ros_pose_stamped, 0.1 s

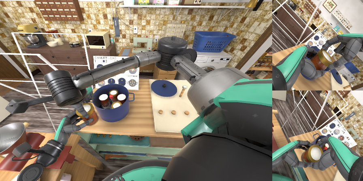R 395 21 267, 0 0 -100, 100 -7 0, 61, tips 14 8 124, 23 84 125, 6 83 125, -10 43 56, -22 42 51. L 392 26 222, 13 -98 -13, -99 -13 -1, 56, tips 16 -12 124, 21 -83 126, 4 -84 126, -13 -84 122, -28 -79 109. Base. Head -32 42. Camera 77 -44 599, 62 -39 -68, -52 -85 1
right_pose: {position: {x: 0.3948, y: 0.0208, z: 0.2675}, orientation: {x: -0.730, y: -0.683, z: 0.002, w: 0.000}}
right_gripper: {position: 0.0609}
right_thumb: {thumb_x: 0.0141, thumb_y: 0.0078, thumb_z: 0.1243}
right_index: {index_x: 0.0234, index_y: 0.0841, index_z: 0.1254}
right_middle: {middle_x: 0.0064, middle_y: 0.0833, middle_z: 0.1253}
right_ring: {ring_x: -0.0102, ring_y: 0.0430, ring_z: 0.0562}
right_little: {little_x: -0.0219, little_y: 0.0417, little_z: 0.0509}
left_pose: {position: {x: 0.3923, y: 0.0257, z: 0.2218}, orientation: {x: 0.563, y: -0.497, z: 0.499, w: 0.433}}
left_gripper: {position: 0.0561}
left_thumb: {thumb_x: 0.0162, thumb_y: -0.0123, thumb_z: 0.1244}
left_index: {index_x: 0.0206, index_y: -0.0831, index_z: 0.1257}
left_middle: {middle_x: 0.0037, middle_y: -0.0836, middle_z: 0.1255}
left_ring: {ring_x: -0.0126, ring_y: -0.0841, ring_z: 0.1217}
left_little: {little_x: -0.0276, little_y: -0.0790, little_z: 0.1089}
base: {forward: 0.0000, left: 0.0000, turn_left: 0.000}
head: {pan: -0.550, tilt: 0.739}

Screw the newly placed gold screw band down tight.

right_pose: {position: {x: 0.3932, y: 0.0219, z: 0.2692}, orientation: {x: -0.876, y: -0.482, z: 0.002, w: 0.000}}
right_gripper: {position: 0.0458}
right_thumb: {thumb_x: 0.0177, thumb_y: 0.0432, thumb_z: 0.1174}
right_index: {index_x: 0.0216, index_y: 0.0655, index_z: 0.1232}
right_middle: {middle_x: 0.0062, middle_y: 0.0667, middle_z: 0.1217}
right_ring: {ring_x: -0.0106, ring_y: 0.0425, ring_z: 0.0560}
right_little: {little_x: -0.0214, little_y: 0.0413, little_z: 0.0512}
left_pose: {position: {x: 0.3922, y: 0.0254, z: 0.2218}, orientation: {x: 0.564, y: -0.497, z: 0.498, w: 0.432}}
left_gripper: {position: 0.0412}
left_thumb: {thumb_x: 0.0185, thumb_y: -0.0565, thumb_z: 0.1103}
left_index: {index_x: 0.0201, index_y: -0.0587, index_z: 0.1217}
left_middle: {middle_x: 0.0042, middle_y: -0.0677, middle_z: 0.1225}
left_ring: {ring_x: -0.0121, ring_y: -0.0775, ring_z: 0.1211}
left_little: {little_x: -0.0274, little_y: -0.0780, little_z: 0.1089}
